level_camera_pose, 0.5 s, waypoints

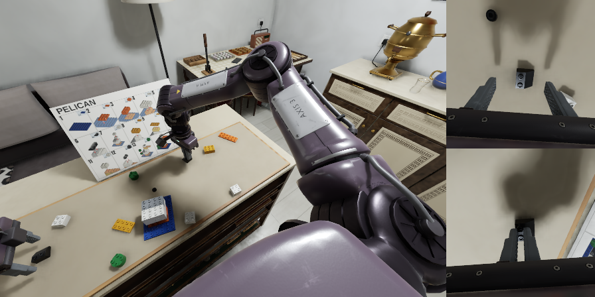R -150 536 456, 0 100 0, -78 0 62, 9. L -520 523 93, 0 100 0, -53 0 85, 76. Base. Camera 580, 0 73 68, 100 0 0
R462634364500600500422500562009 L370631273500600500447500585076 B500500500

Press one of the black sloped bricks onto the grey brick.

R457620349500600500431500572000
